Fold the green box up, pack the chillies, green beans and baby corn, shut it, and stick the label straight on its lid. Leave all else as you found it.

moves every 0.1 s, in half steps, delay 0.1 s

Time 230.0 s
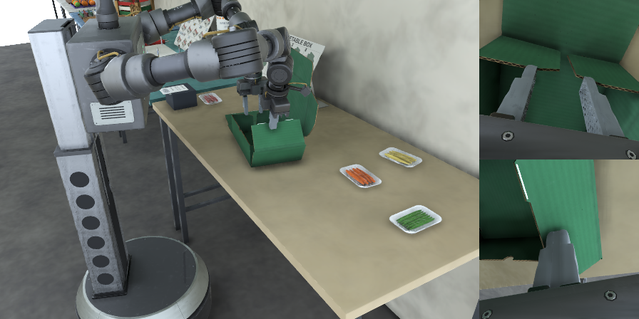C529 R521639553493596529526530408000e496560480 L507654616501600500596499527046e482558666

R493518487504504501540 L499514502
R495526484508504502540 L499516502
R501526484510502503540
R505528485510500503540
R507528485510500503540
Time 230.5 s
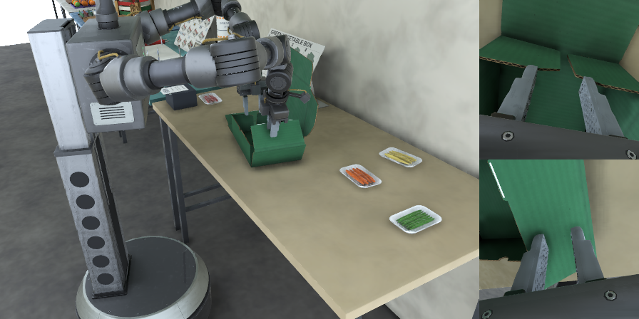C529 R520643551492594533523534409033e495564475 L507654616501600500596499527045e482558666

R506530487508500502540
R505530491508500502528
R502530501508500502500
R500528508508500502500
R498524512
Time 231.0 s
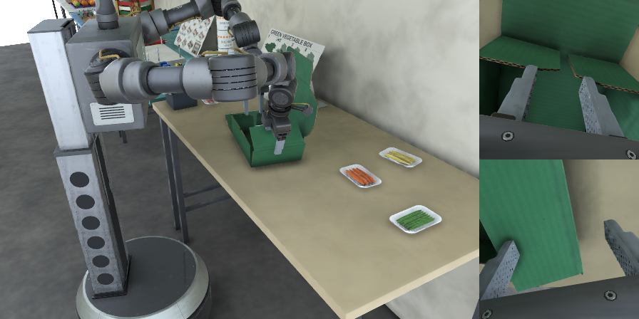C529 R520649548490591540523541412090e494570470 L507654616501600500596499527045e482558666

R498520512502500501484
R498512520494500498500
R495506528488500498473
R494500534484498497500
R494502532482500497487
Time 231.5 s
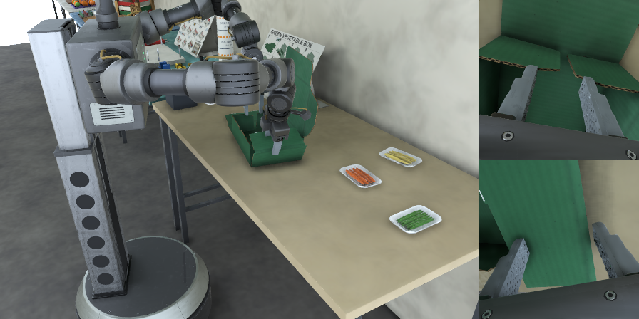C529 R519653552491591539523540411062e496573473 L507654616501600500596499527045e482558666

R495504530483500495500
R494506525483500495500
R497504516
hold
hold
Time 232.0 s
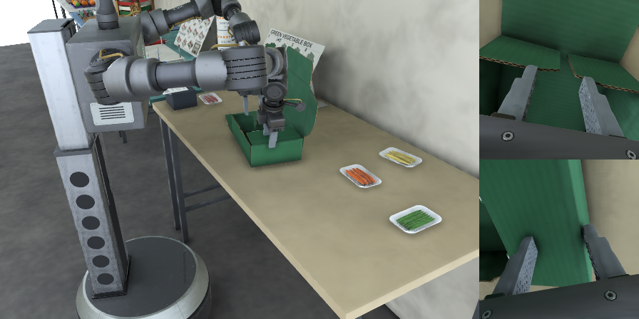C529 R518653558494596527524528407050e500569484 L507654616501600500596499527045e482558666

R502502501
hold
hold
R502516501488500498500e508490530
R502530501478500495496
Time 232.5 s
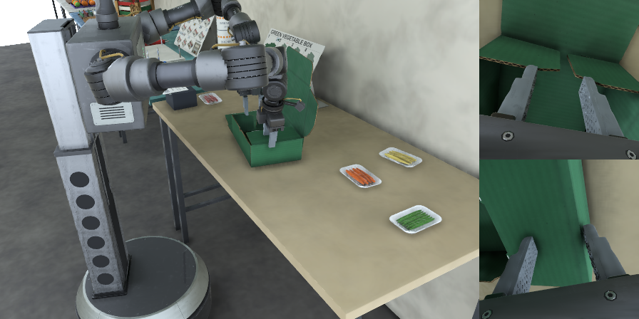C529 R518653558494596527524528407050e500569484 L507654616501600500596499527045e482558666

R503544499469500492500
R503552497467500492490
R504558493471500493500
R504560493476500495491 L499514502
R504554493487500496500
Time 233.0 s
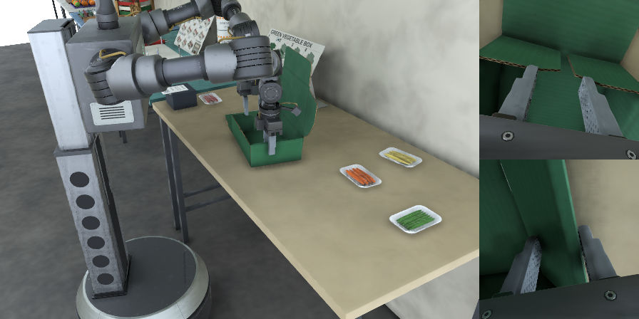C529 R518663557499600505525505403035e504569499 L507654616501600500596500527044e482559666

R503548497492500498500
R503530497498500499500
R503514497500500500469
R504502493500500500500
R502498492
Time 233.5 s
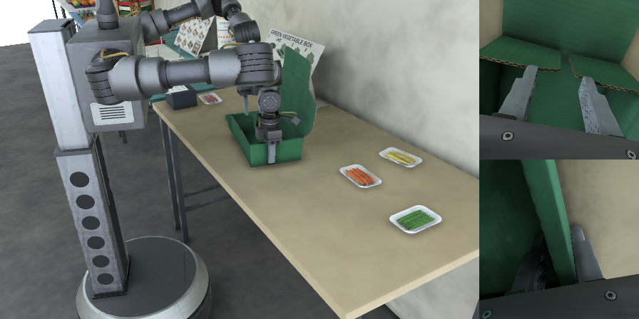C529 R519670556500600500525500403021e505574503 L507654616500600500596500527045e482558666

R504498495
R504496495
hold
R504498495
hold
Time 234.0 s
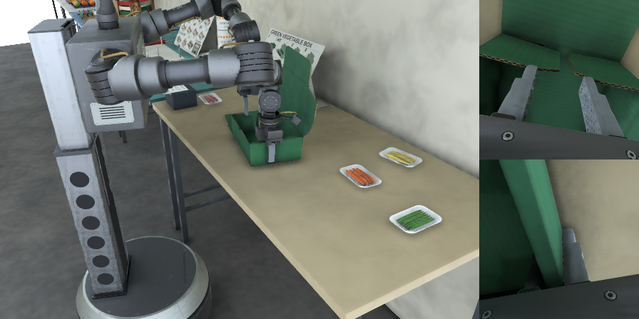C529 R519670555501600500525500403009e505573502 L507654616501600500596499527045e482558666

hold
R504508495500500500504
R502516494
R502524494
R502530492 L499514502501500503500
R502530492
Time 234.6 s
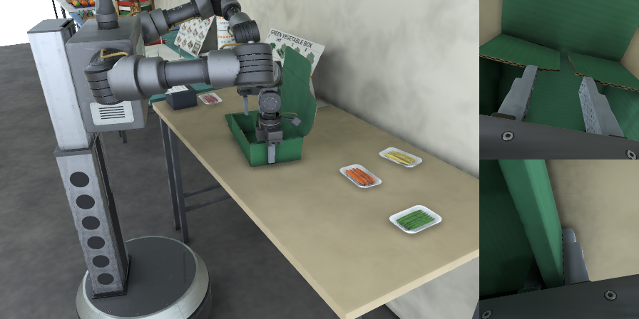C529 R519671555501600500525500403009e505574502 L507654616501600500596499527045e482558666

hold
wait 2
R502506494499500502490
R501500496499500502521
R501498496
hold
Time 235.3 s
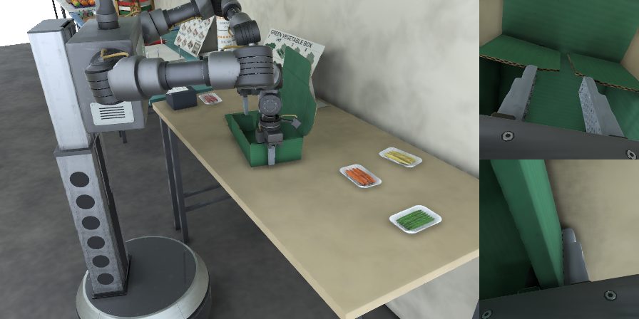C529 R519672555501600500525500403009e505575502 L507654617500600500596500527045e482558666

hold
R502496501
R502484501
R502464501
R502440501e492452498
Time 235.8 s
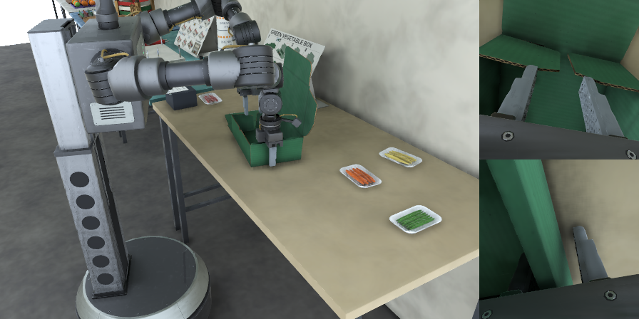C529 R519671554500600500525500403030e505574502 L507654616500600501596500527045e482558666

R502422501
R503412499
R502416494
R504452487
R507492479
